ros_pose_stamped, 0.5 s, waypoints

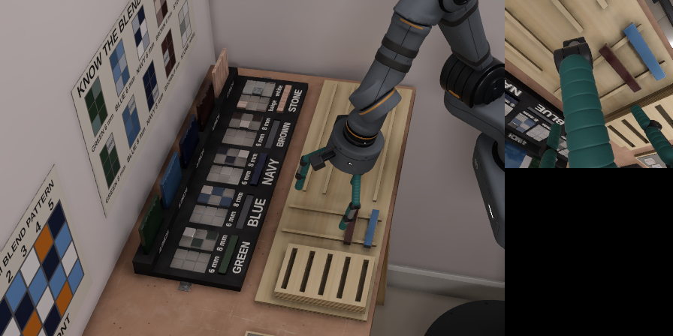R 452 -4 73, 25 -9 -96, -93 27 -27, 128. Base. Camera 562 1156 1309, 3 -71 -70, -100 2 -6
pose: {position: {x: 0.4524, y: -0.0037, z: 0.0725}, orientation: {x: -0.593, y: 0.794, z: -0.111, w: 0.075}}
gripper: {position: 0.1278}
base: {forward: 0.0000, left: 0.0000, turn_left: 0.000}

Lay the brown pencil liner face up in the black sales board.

pose: {position: {x: 0.4473, y: 0.0130, z: 0.0603}, orientation: {x: -0.593, y: 0.794, z: -0.107, w: 0.075}}
base: {forward: 0.0000, left: 0.0001, turn_left: 0.000}
